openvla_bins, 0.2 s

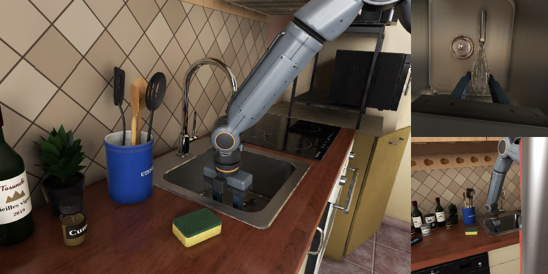R 64 236 790, 4 89 45, 79 24 -56, 51. Camera 527, 6 -94 -32

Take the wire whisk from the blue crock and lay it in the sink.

125 144 130 120 126 133 92
